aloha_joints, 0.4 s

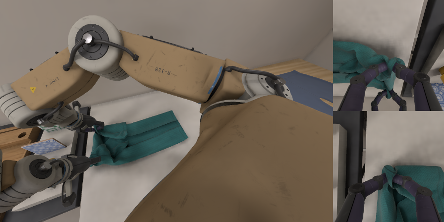R joints 108 -15 -128 63 -68 14 -67, 500 -92 46, 27 -21 -94, -56 -83 2, 2, tips 0 -6 145, 0 13 143. L joints 107 1 -109 110 -58 -15 74, 374 -2 52, 31 -26 -92, 57 82 -4, 0, tips 0 9 146, 0 -8 146. Torso joints 432. Base. Head -54 49. Camera 74 -63 497, 38 -53 -76, -81 -58 0
[1.873, 0.014, -1.909, 1.924, -1.016, -0.256, 1.288, 0.00, 0.000, 0.009, 0.146, 0.000, -0.008, 0.146, 1.892, -0.269, -2.229, 1.108, -1.183, 0.244, -1.169, 0.01, 0.000, -0.006, 0.145, 0.000, 0.013, 0.143, 0.432, 0.000, 0.000, 0.000, -0.949, 0.862]

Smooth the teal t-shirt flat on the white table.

[1.831, 0.021, -1.961, 1.914, -1.001, -0.325, 1.257, 0.00, 0.000, -0.002, 0.140, 0.000, 0.009, 0.138, 1.821, -0.282, -2.194, 1.040, -1.195, 0.167, -1.196, 0.00, 0.000, 0.017, 0.130, 0.000, -0.016, 0.128, 0.432, 0.000, 0.000, 0.000, -0.948, 0.862]
